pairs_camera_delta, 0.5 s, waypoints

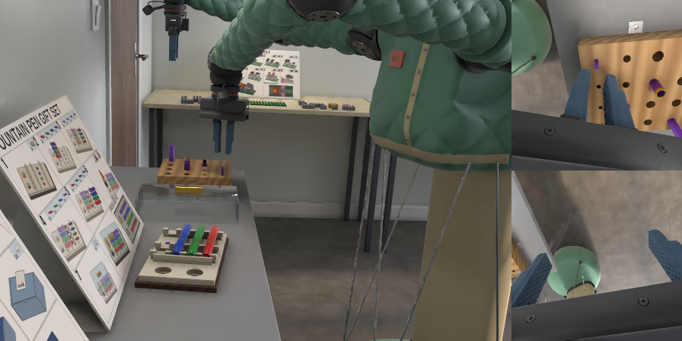R -254 -355 1787, -5 97 25, -8 -25 96, 110. L -79 -54 1405, -5 97 25, -97 -10 21, 17. Camera 422, 5 -97 -25

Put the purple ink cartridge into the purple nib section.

R: position x=+0 y=+0 z=+0 | L: position x=-4 y=+52 z=+15 grip=+3
